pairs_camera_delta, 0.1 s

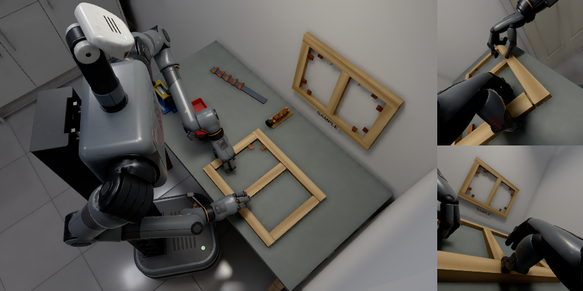R 84 204 1238, 59 2 80, 73 -43 -53, 24, tips 17 27 123, 25 67 124, 6 67 124, -13 40 67. L 17 69 1349, 4 47 88, -60 -69 39, 57, tips 17 -11 124, 27 -86 125, 6 -83 124, -13 -40 67. Base. Camera 1226, -5 -49 -87

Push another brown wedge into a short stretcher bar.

R: position x=+0 y=+2 z=+4 rotation rx=-0.1 ry=-0.2 rz=+0.2 grip=+14 thumb thumb_x=-1 thumb_y=-14 thumb_z=+1 index index_x=+0 index_y=+0 index_z=+0 middle middle_x=+0 middle_y=+0 middle_z=+0 ring ring_x=+0 ring_y=+0 ring_z=+0 | L: position x=+1 y=+1 z=+0 rotation rx=+0.0 ry=-0.1 rz=-0.1 grip=+1 thumb thumb_x=+1 thumb_y=-1 thumb_z=+0 index index_x=+0 index_y=-1 index_z=+0 middle middle_x=+0 middle_y=-3 middle_z=+0 ring ring_x=+0 ring_y=+0 ring_z=+0
